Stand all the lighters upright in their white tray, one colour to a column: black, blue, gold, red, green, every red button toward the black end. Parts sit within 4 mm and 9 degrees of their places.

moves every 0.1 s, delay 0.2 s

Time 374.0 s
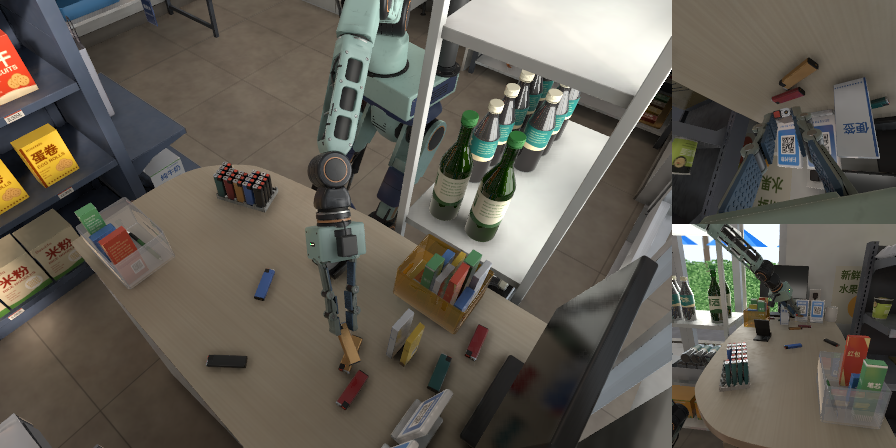C551 R503686347508570429578540548024e516591468

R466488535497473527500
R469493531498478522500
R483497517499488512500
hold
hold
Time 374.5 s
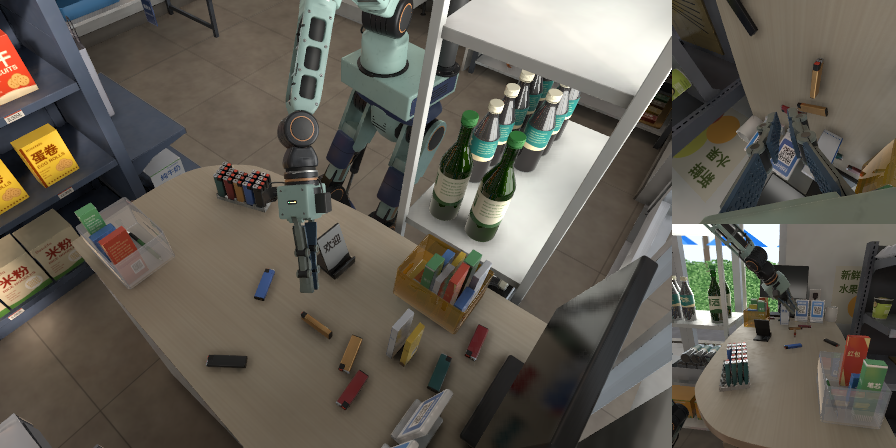C551 R489680362506570429529567568014e502583482

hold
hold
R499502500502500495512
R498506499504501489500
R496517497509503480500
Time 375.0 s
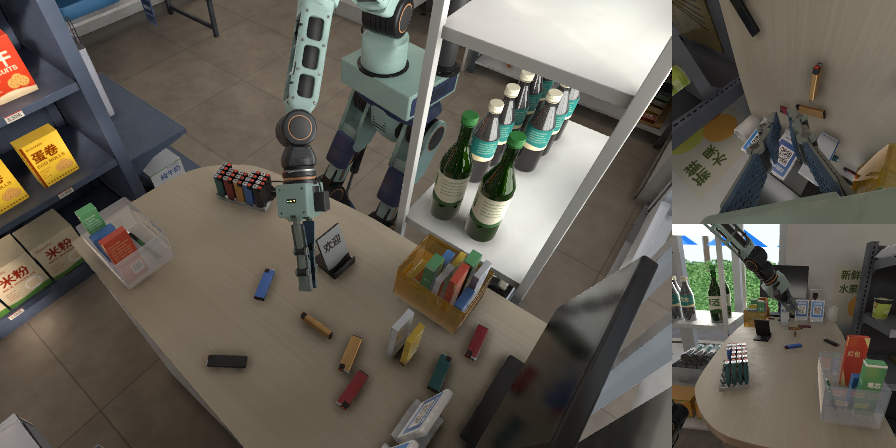C551 R489681362509571430531565569015e502583481

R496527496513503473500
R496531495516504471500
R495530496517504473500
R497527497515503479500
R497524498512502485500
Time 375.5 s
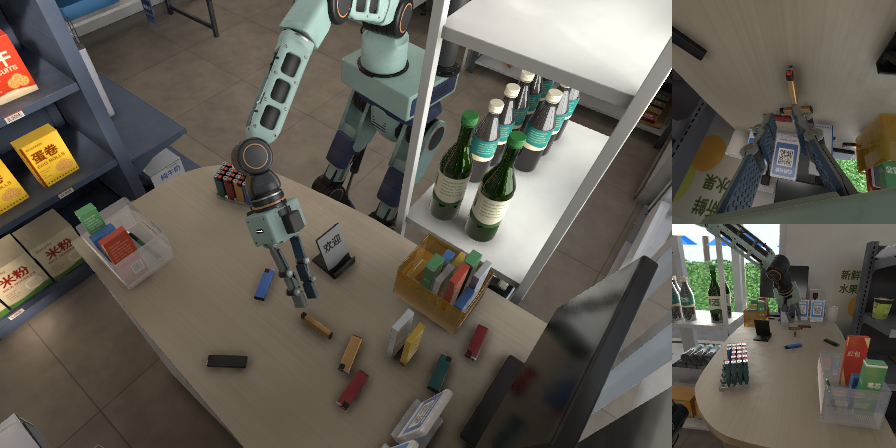C551 R486694360539575447557525578026e496607468

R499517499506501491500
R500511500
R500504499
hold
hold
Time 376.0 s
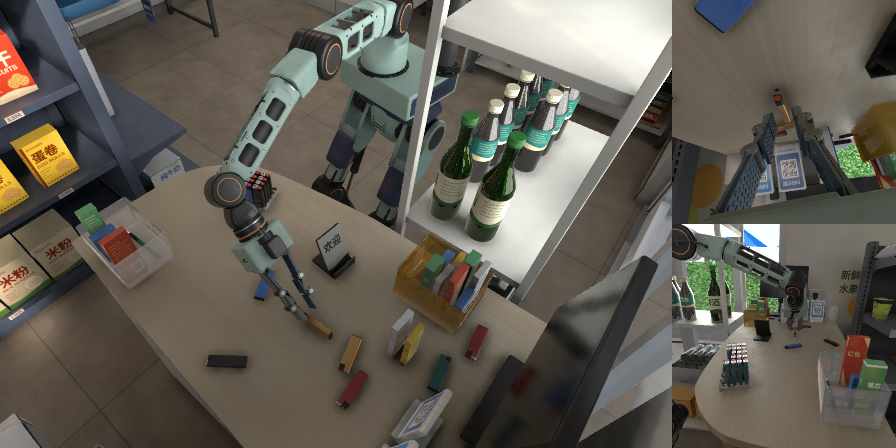C551 R486702359549574455561507579026e493626464

hold
hold
hold
R499504499503500498500
R499508498505500496500
R500512499504499497500
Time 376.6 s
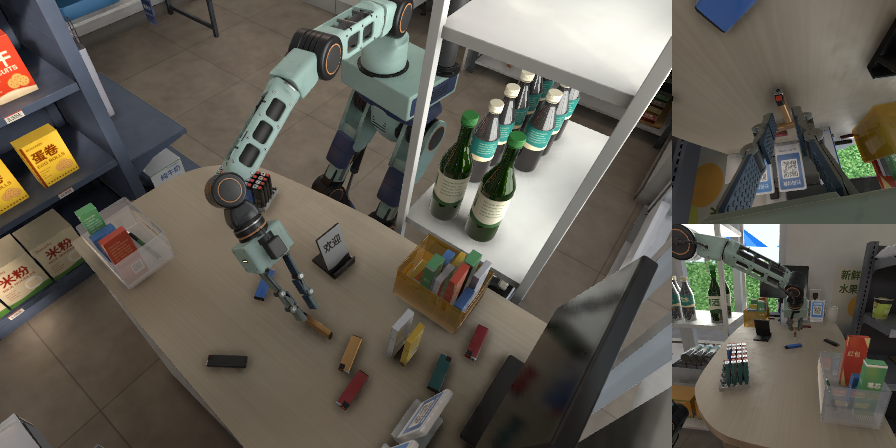C551 R486702359550574455561507579026e493629463

R501512500
R501510500
R500509500
R499506500
hold
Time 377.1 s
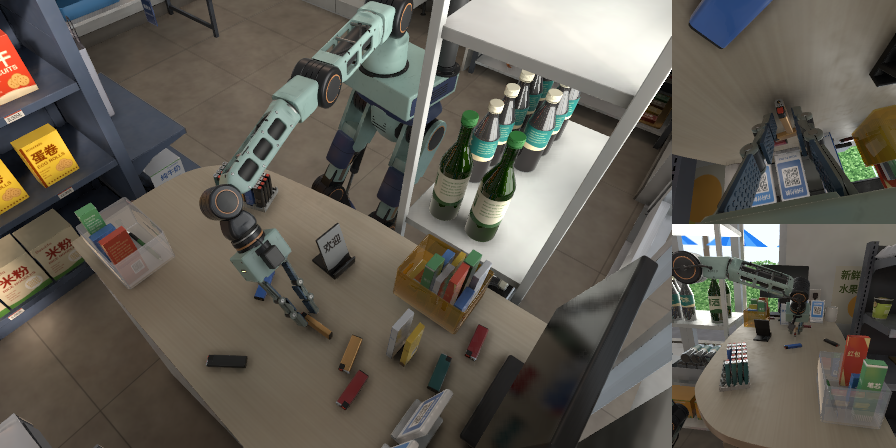C551 R485708359552575459561501579026e493643463

R500500500
R500500500501500500474
hold
R501501500500500500500
hold
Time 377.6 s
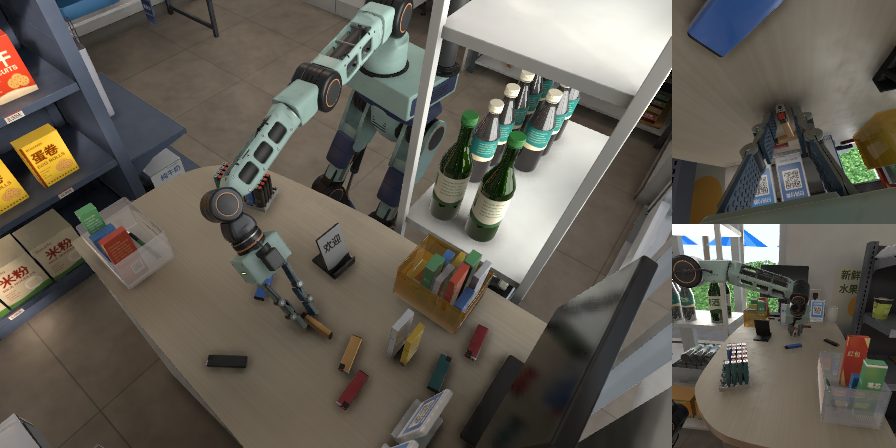C551 R485709359552575459561501579022e493647463

hold
hold
hold
hold
R500491500
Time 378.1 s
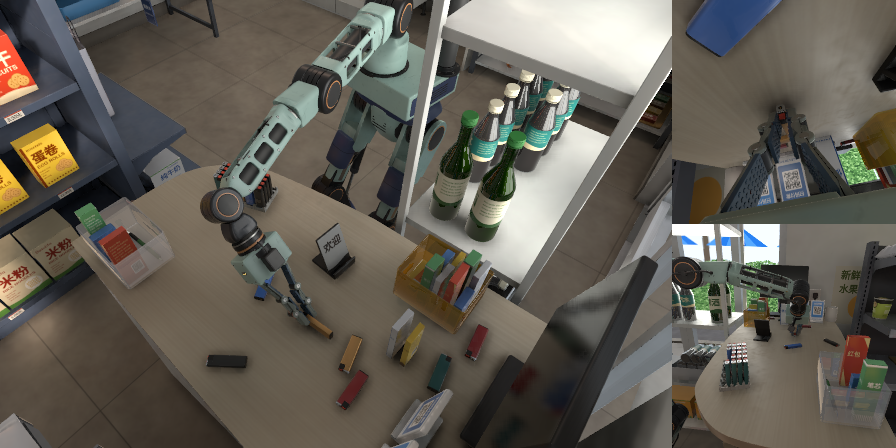C551 R485709359552575459561501579011e493646463

R499480501501500501500
R495460506507500509500
R490445513513500517500
R481445525517500522500
R473458534518500522500
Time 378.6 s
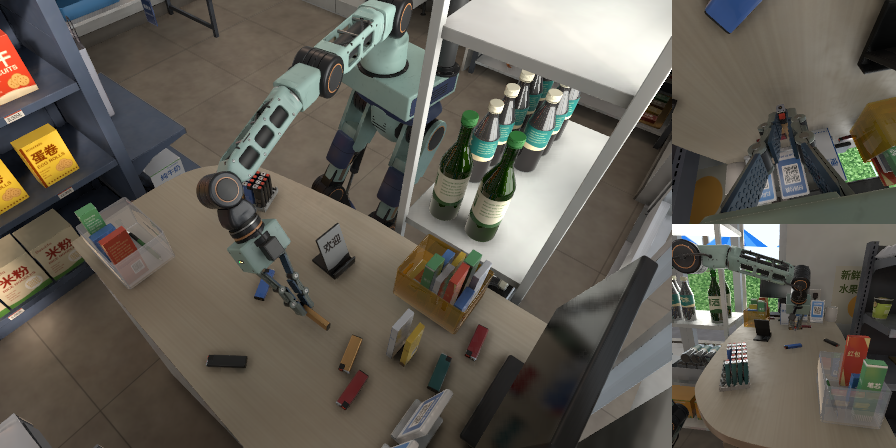C551 R483693362542584466561501579011e496628462

R466472541517500521500
R462483547516500520500
R460491549515500519500
R459496549514500517500
R459499549514500517500
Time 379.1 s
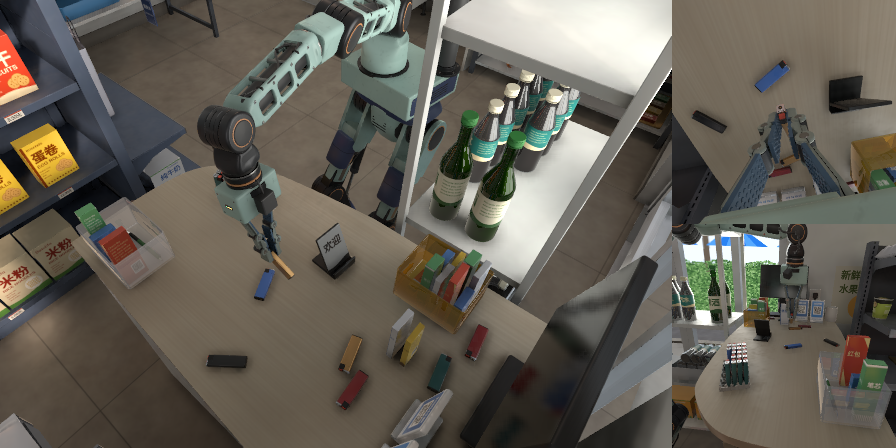C551 R465678384506600494562501579011e505607464

R458501550514500517500
R459503549514500518500
R459506549515500519500
R460510547516500521500
R462518544518500523500
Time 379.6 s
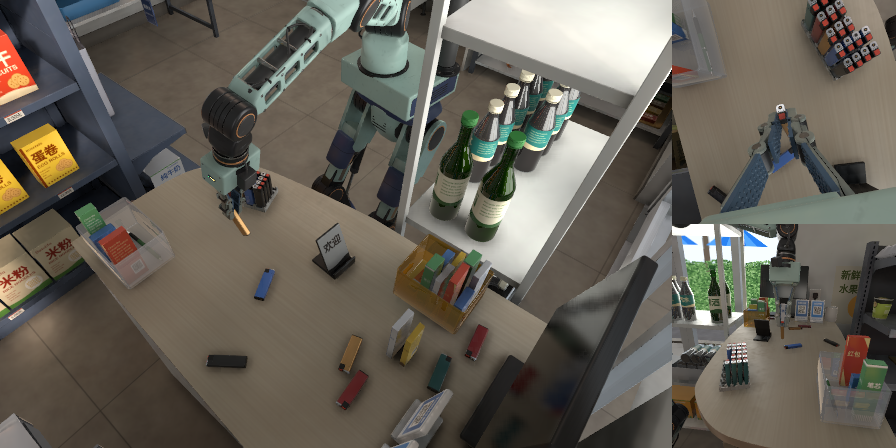C551 R443679411475595519562500578011e513597466

R469532537520500526500
R479540525519500526500e531554471
R490533513513499518500
R497518504505499507500
R499510502
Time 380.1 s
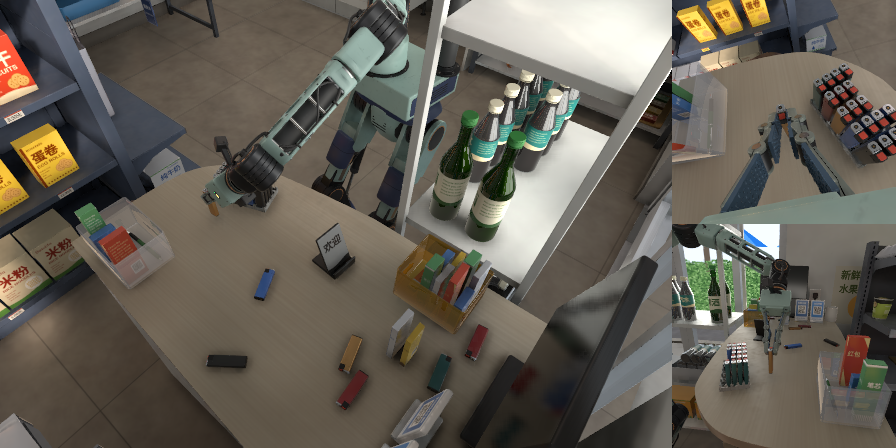C551 R429695427442567546562501578011e526614455

R499509500500500500529
hold
hold
hold
hold
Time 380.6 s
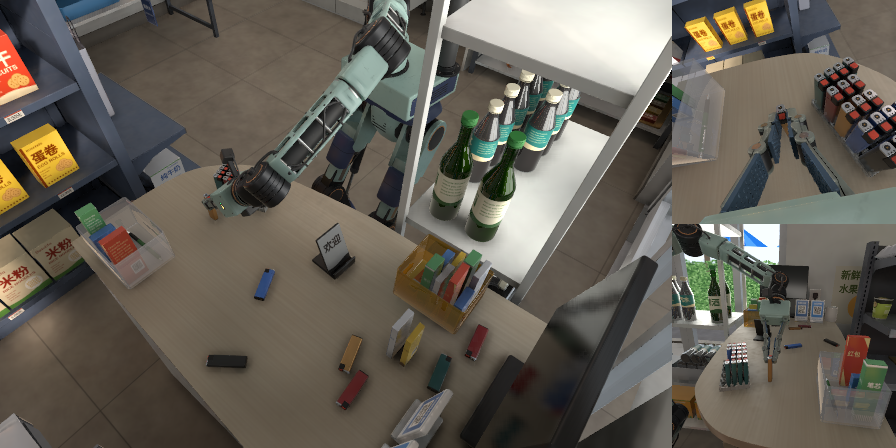C551 R429698428441566546562501578011e526617454

hold
hold
hold
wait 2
R500492500
R500481500500500499500
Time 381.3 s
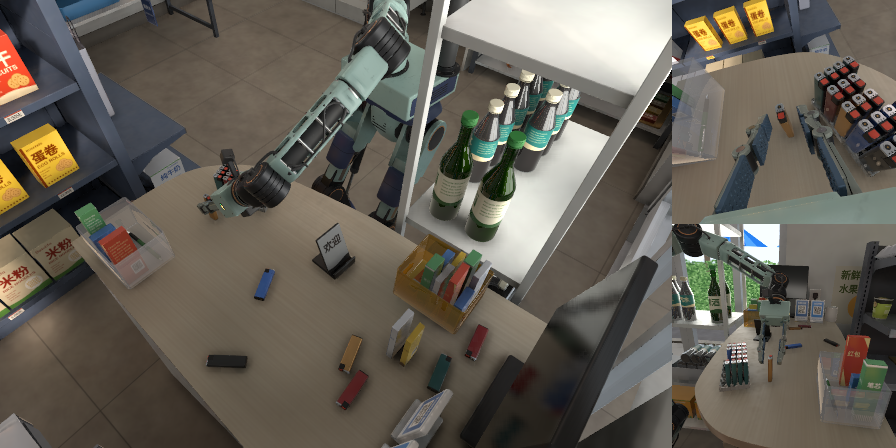C551 R429698428441567546562501578040e526617454

R500467500501497496500
R499460501502491492500
R499472502503481483500
R498490502504472475500
R497498502504467474500
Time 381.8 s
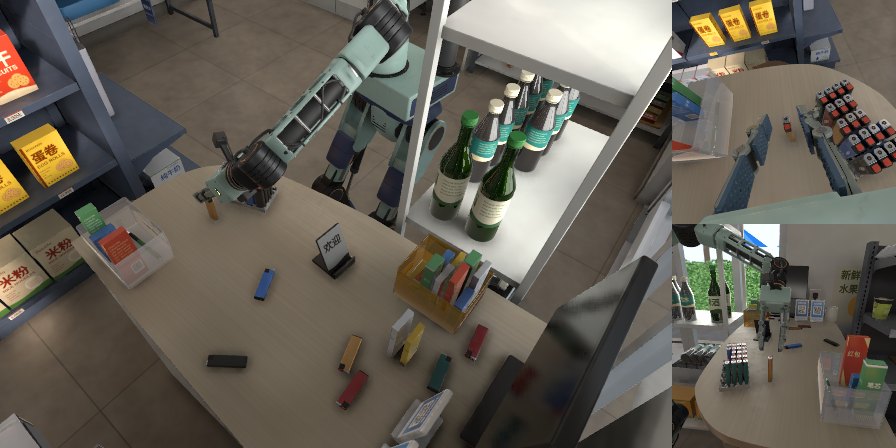C551 R429684428443571541553494584040e524602460

R497499502502466476500
R498500502500466478500
R497501502499465481500
R497501502498465484500
R498501502496466485500
